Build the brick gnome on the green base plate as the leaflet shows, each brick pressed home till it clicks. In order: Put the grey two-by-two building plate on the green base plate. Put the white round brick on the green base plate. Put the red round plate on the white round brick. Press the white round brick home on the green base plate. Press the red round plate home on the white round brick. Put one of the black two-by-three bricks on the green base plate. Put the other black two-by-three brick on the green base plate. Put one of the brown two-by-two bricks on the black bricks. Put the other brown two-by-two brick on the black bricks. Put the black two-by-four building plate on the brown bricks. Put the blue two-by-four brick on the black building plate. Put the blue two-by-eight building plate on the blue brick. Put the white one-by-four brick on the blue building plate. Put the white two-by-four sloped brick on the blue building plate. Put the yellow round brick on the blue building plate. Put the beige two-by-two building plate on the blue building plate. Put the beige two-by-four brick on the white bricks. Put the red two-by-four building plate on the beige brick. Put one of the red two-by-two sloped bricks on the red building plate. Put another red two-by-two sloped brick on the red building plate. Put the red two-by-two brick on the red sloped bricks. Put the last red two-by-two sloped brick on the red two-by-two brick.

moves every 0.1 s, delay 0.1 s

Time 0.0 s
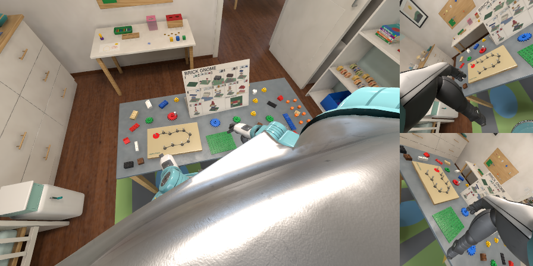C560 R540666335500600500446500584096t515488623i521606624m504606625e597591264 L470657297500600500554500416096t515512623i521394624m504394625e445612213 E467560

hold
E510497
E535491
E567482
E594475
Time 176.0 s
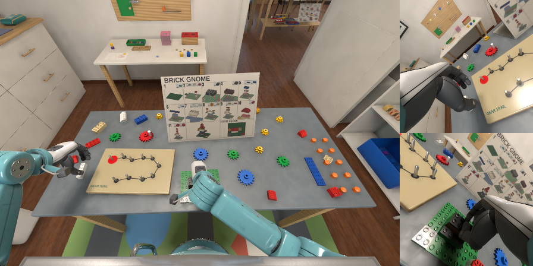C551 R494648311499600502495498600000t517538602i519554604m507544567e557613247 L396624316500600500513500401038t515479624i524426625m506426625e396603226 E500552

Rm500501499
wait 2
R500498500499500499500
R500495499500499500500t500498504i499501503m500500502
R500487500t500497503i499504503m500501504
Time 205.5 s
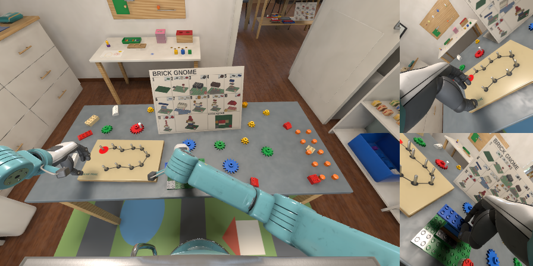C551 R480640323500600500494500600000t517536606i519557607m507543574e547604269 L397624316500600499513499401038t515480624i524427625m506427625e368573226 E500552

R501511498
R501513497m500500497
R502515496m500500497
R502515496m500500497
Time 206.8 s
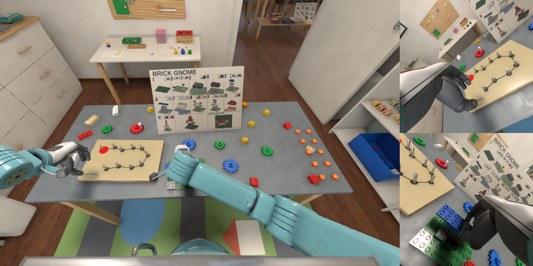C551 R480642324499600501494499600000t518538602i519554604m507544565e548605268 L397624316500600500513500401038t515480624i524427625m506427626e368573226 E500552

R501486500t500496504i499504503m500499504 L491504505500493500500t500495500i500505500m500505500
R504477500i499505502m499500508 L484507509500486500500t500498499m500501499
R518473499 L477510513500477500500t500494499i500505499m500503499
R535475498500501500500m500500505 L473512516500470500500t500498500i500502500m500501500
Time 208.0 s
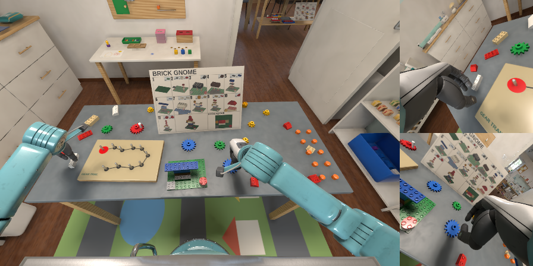C551 R529627319499600502502498600002t518534606i518560608m506543574e586603258 L372635330501600500594499466024t515473625i524434625m506434625e385594248 E500552

R562498496499505499500 L472515516500468501500
R562498495499504499500 L472519517500471501500
R562497495500504500500 L479520512500482501500
R561497495500504500500e545455472 L488519506
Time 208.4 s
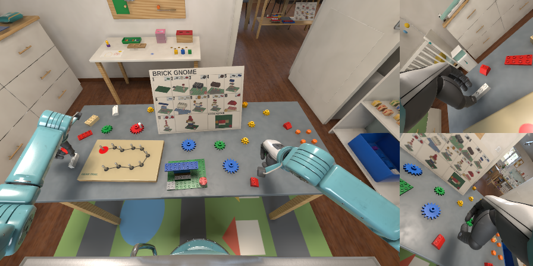C551 R555626317500600501509499600002t518534606i518560608m506543574e606593247 L360642337502600500600498509024t515473625i524434625m506434625e394594265 E500552

R561498495500504499500e542447475 L494512502
R561498495499504499500e537440477
R558497496499503500500
R553497496500502500500
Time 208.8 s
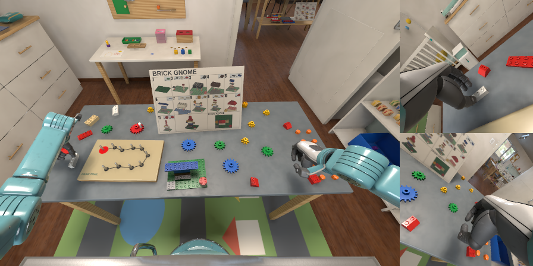C551 R581625314500600500514500599002t518534606i518560608m506543574e624571235 L358646338501600500599499511024t515473625i524434625m506434625e396593269 E500552

R541498497
R528498499500501500500 L500501500
R514499500
hold
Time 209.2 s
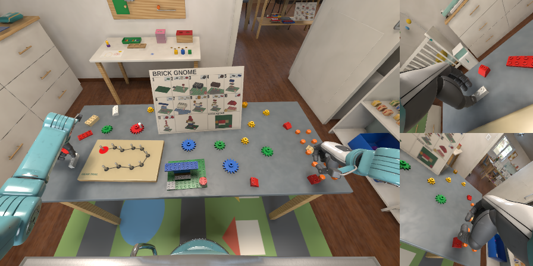C551 R597624313500600500516500599002t518534606i518560608m506543574e631540238 L358646338501600500599499511024t515473625i524434625m506434625e396593269 E500552

R501500499
hold
hold
L500509500500499500500
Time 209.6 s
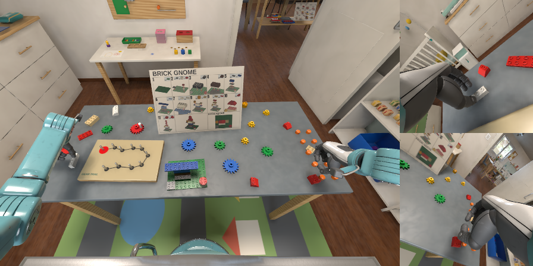C551 R597624313500600500516500599002t518534606i518560608m506543574e631536239 L358646338501600500599499511024t515473625i524434625m506434625e396593269 E500552

L500518500
L501521501
L500518501
L500511500
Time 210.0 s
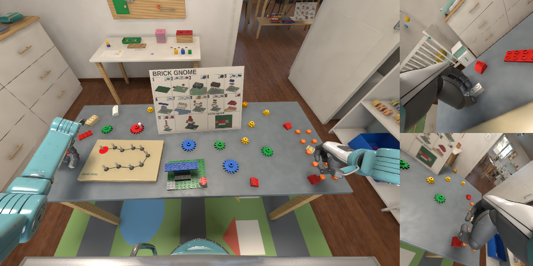C551 R597624313500600500516500599002t518534606i518560608m506543574e631536239 L359653338501600500599499512024t515473625i524434625m506434625e398593270 E500552

hold
hold
Lt500496500i500503500m500503500
Lt500493500i500505500m500505500
Li500505500m500505500
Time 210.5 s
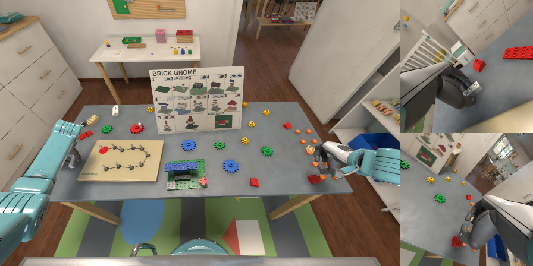C551 R597624313500600500516500599002t518534606i518560608m506543574e631536239 L359655338501600500599499512023t515472625i524434625m506434625e399594270 E500552

Lt500494500i500505500m500505500
Lt500497500i500505500m500505500
Lt500496498i500502499m500502499
Lt501489496i499504498m500504497
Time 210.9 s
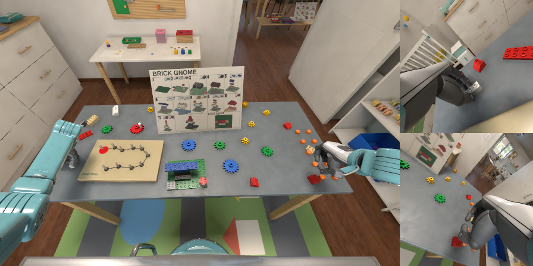C551 R597624313500600500516500599002t518534606i518560608m506543574e631537239 L358655338501600500599499512013t515467625i524439626m506439626e398594270 E500552

Lt502481493i498507497m500507496
Lt502481493i498508497m499508496
hold
Lt501483494i499509497
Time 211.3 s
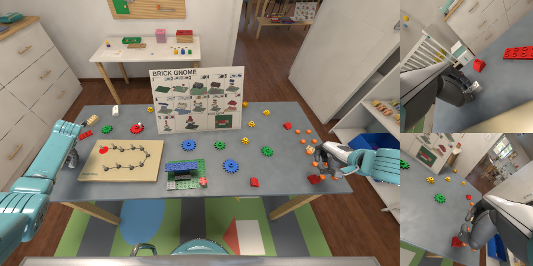C551 R597624313500600500516500599002t518534606i518560608m506543574e631537239 L358655338501600500599499512010t516465624i523439625m506440625e398594270 E500552

hold
hold
L500489500
L500477500
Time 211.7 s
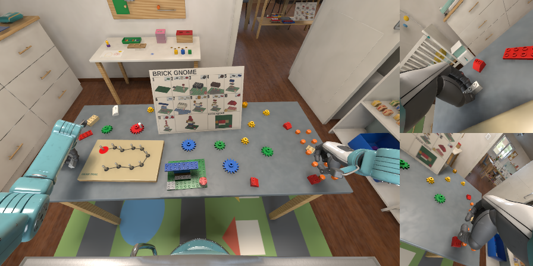C551 R597624313500600500516500599002t518534606i518560608m506543574e631537239 L359655338501600500599499512010t515465624i524439625m506440625e399594270 E500552

L500462500500503500500
L502452500500507500500e482494489
L512448499500511500500
L525450497499515500500
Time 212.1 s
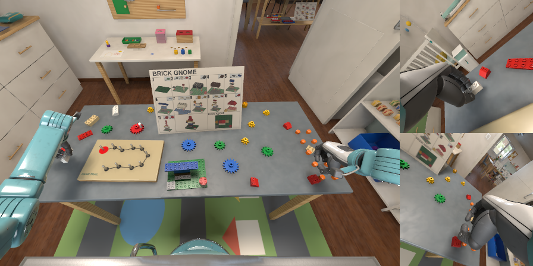C551 R597624313500600500516500599002t518534606i518560608m506543574e631536239 L359640339500600501600500508010t515465624i524439625m506440625e394592267 E500552

L541464495499519500500
L553479494499521500500
L560492494499522499500
L562498494499524499500e504509489
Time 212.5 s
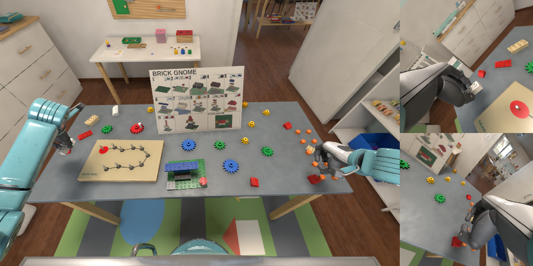C551 R597624313500600500516500599002t518534606i518560608m506543574e631536240 L374624337499600500598501482010t515465624i524439625m506440625e391593261 E500552

L562501494499525499500e504507490
L562501494500526499500e506507492
L563500494500527499500e508507495
L563501493500527500500e509507499
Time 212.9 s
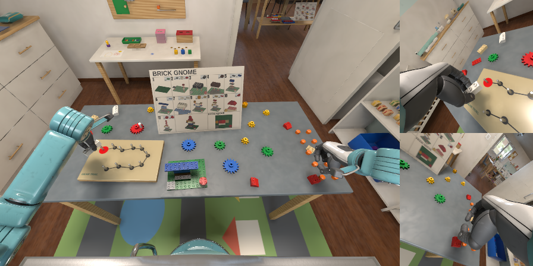C551 R597624313500600500516500599002t518534606i518560608m506543574e631536239 L400624334500600500586500449010t515465624i524439625m506440625e393597257 E500552

L562501494500527500500e510506502
L561501494499526499500e512506505
L562500494499525499500e515506508
L562500494500525499500e517506510
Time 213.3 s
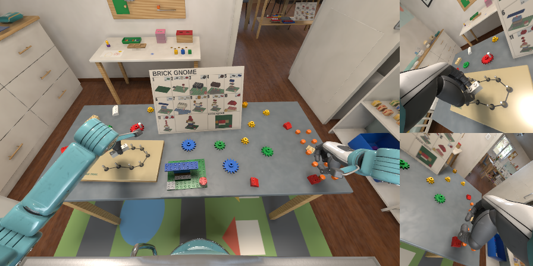C551 R597624313500600500516500599002t518534606i518560608m506543574e631536239 L426624330499600500560500420010t515465624i524439625m506440625e397600257 E500552

L562500494500524499500
L561500494500522499500
L561500494500520499500
L560502494500518499500
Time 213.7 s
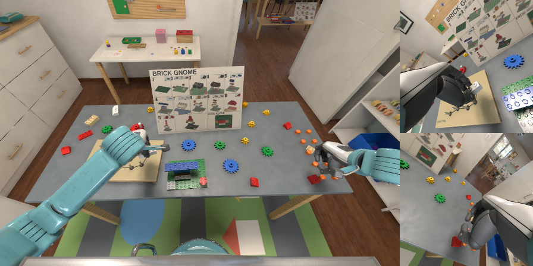C551 R597624313500600500516500599002t518534606i518560608m506543574e631536239 L452624327500600500529500404010t515465624i524439625m506440625e406603262 E500552

L556507495500515500500e528504512
L548514495500511500500e525504508
L530519497500506499500
L512521498
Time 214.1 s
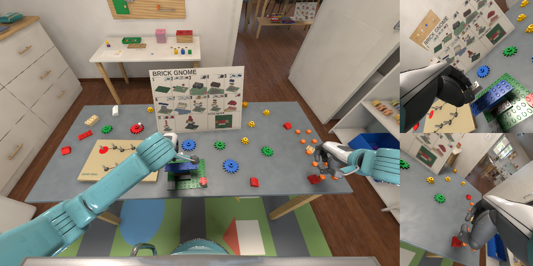C551 R597624313500600500516500599002t518534606i518560608m506543574e631536239 L476627325499600500507500400010t515465624i524439625m506440625e418605267 E500552

L501514500
hold
hold
L500500500
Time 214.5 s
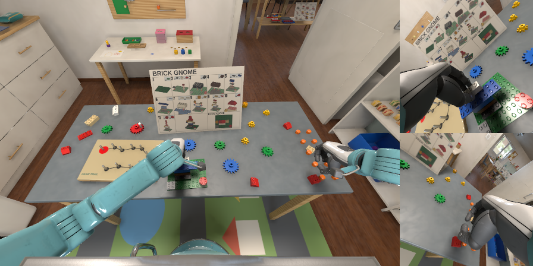C551 R597624313500600500516500599002t518534606i518560608m506543574e631536240 L479633324500600500506500400010t515465624i524439625m506440625e419606265 E500552

L500501499
L501503498500501500500
L501504496500502500500
L501505497
L500504499
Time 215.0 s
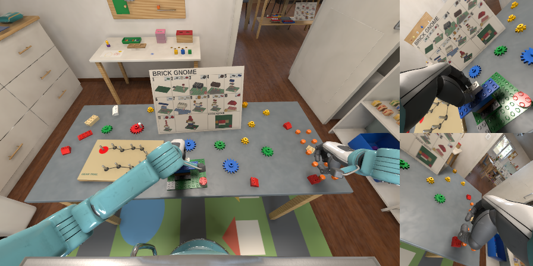C551 R597624313500600500516500599002t518534606i518560608m506543574e631536240 L479633324500600500504500400010t515465624i524439625m506440625e419606264 E500552

L500504500
L500504500
L499503501
L498503502
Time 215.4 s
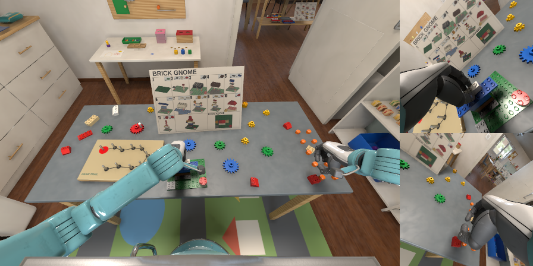C551 R597624313500600500516500599002t518534606i518560608m506543574e631536240 L479635323500600500504500400010t515465624i524440625m506440625e418606263 E500552

hold
L500502500
hold
hold
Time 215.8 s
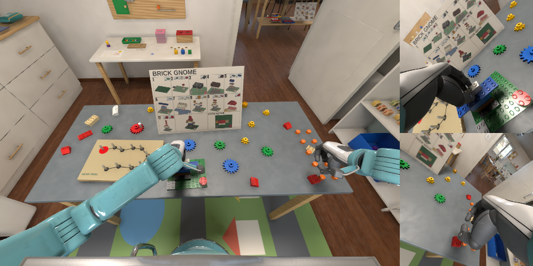C551 R597624313500600500516500599002t518534606i518560608m506543574e631536240 L479635324500600500504500400010t515465624i524440625m506440625e418606263 E500552

L500498500
L500496500
L500496500500503500500
L501497500500505501500
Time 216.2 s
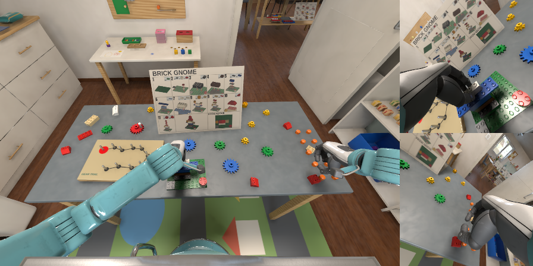C551 R597624313500600500516500599002t518534606i518560608m506543574e631536239 L479634324500600500504500400010t515465624i524440625m506440625e418606263 E500552

L501500500
L500503500500501500500
L500504500
L499504500
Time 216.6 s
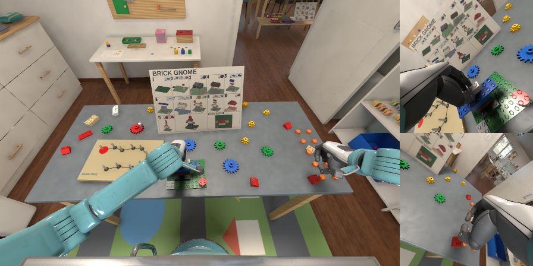C551 R597624313500600500516500599002t518534606i518560608m506543574e631536240 L479634324499600500499500400010t515465624i524440625m506440625e418606264 E500552

hold
L499502501
hold
hold
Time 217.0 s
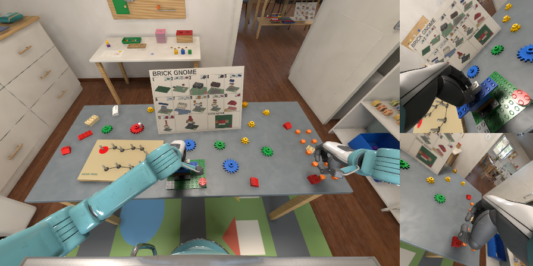C551 R597624313500600500516500599002t518534606i518560608m506543574e631536240 L479635324500600500499500400010t515465624i524440625m506440625e417606264 E500552

L500502500
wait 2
L500499500
L500497500
L500496499500499500500
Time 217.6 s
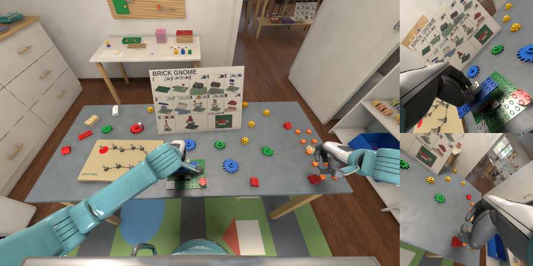C551 R597624313500600500516500599002t518534606i518560608m506543574e631536240 L479634324500600500499500400010t515465624i524440625m506440625e417606264 E500552

L500498498
L500501498500499500500
L500503499
L500504500
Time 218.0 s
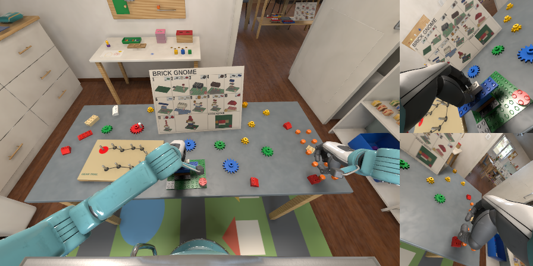C551 R597624313500600500516500599002t518534606i518560608m506543574e631536240 L479634323500600500501500400010t515465624i524440625m506440625e418606264 E500552

L500504500t501484494i498510496m500508497
L499503501
hold
hold
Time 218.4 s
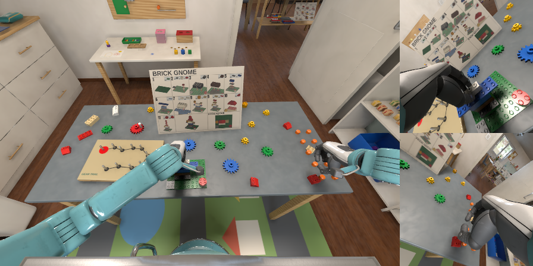C551 R597624313500600500516500599002t518534606i518560608m506543574e631536240 L479635324500600500501500400010t515466624i523441624m506441625e418606263 E500552

hold
Li499508498m500506498
hold
hold
L499504500t502474490i498513495m499511495
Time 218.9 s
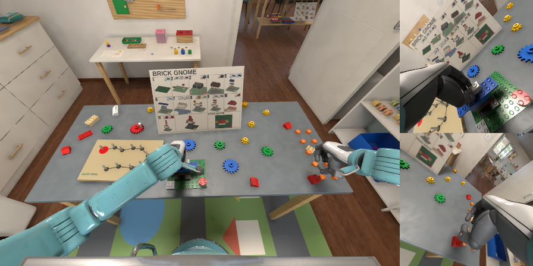C551 R597624313500600500516500599002t518534606i518560608m506543574e631536240 L479635324500600500501500400010t515466624i524441625m506440625e418606263 E500552

L499507500t503469487i497515494m499513494
L498509499t504468486
L498511499
L498513499i498515494
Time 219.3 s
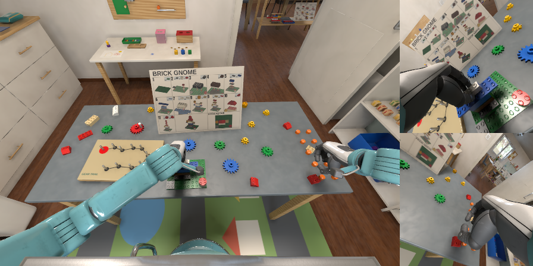C551 R597624313500600500516500599002t518534606i518560608m506543574e631536240 L479635324500600501501501400009t514466624i523441625m506441624e417606263 E500552

L497514498t505467485i499514495m500513494
L497514498
L498514498
hold
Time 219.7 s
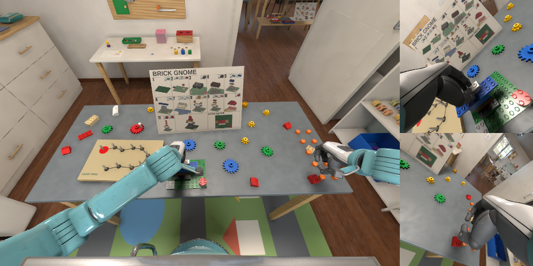C551 R597624313500600501516500599002t518534606i518560608m506543574e631536240 L479636324501600501501501400009t515465624i524441625m507441624e417606263 E500552

hold
L499515498
L499516498
L499517498
hold
L498518498
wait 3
L500501501500500500500t502483494i498507497m499507497
L500500500501500500500t499500500i500501500m500501500
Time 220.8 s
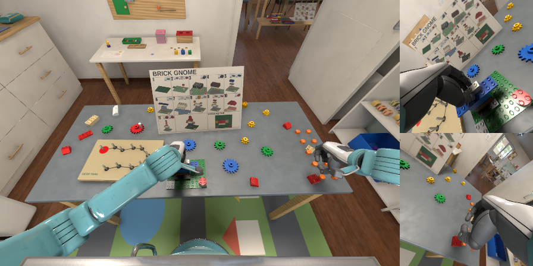C551 R597624313500600501516499599002t518534606i518560608m506543574e631536240 L479636324501600501501501400009t515465624i524441625m508441624e417607263 E500552

Lt499501500i500499500m500499500
Lt500501500i500498500m500499500
Lt500501500i500498500m500498500
L500499500t500502500i500498500m500498500
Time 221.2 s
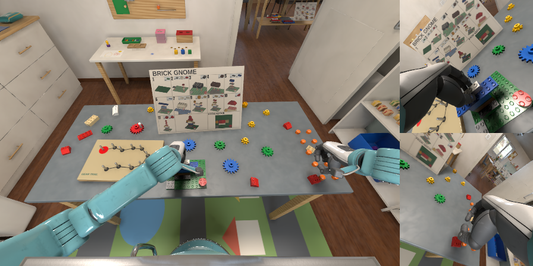C551 R597624313500600500516500599002t518534606i518560608m506543574e631536240 L479636324501600502501502400014t515467624i524439625m508439625e417607262 E500552

L500488500t500503500i500498500m500497500
L500479500t499500500i499503500m499503500
L501484501i499505500m499505500
Lt500499500
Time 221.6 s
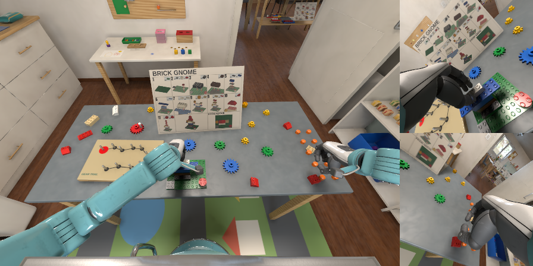C551 R597624313500600500516500599002t518534606i518560608m506543574e631536240 L479631323501600502501502400017t515469624i524437625m507437625e418606263 E500552

L501500500t500499500i500501500m499500500
L501501500t501494499i500501500m499501500
Lt500498500i500502500m500502500
L500502500t500496500m500503500
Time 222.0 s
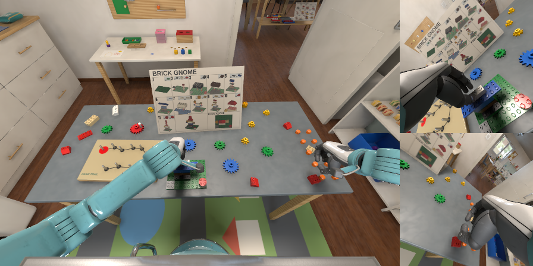C551 R597624313500600500516500599002t518534606i518560608m506543574e631536240 L479630324501600502501502400011t515467624i524441625m506441625e418606264 E500552

Lt500498499m500501499
Lt500499500m500501500
L500500500t500499500i500501500
Lt500496499i500502499m500502499
Lt500499500i500501500m500500501
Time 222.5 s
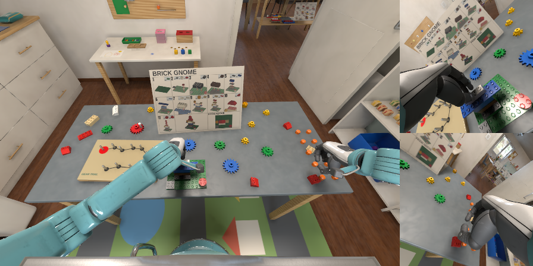C551 R597624313500600500516500599002t518534606i518560608m506543574e631536240 L479630324501600502501502400005t515464624i524443625m506443625e418606264 E500552

L500503500t500499500m500501500
L500506499t500497499i500502499m500502499
L499508499t500501500i501500500m500501500
L499507499t500501501i500499501m500499501
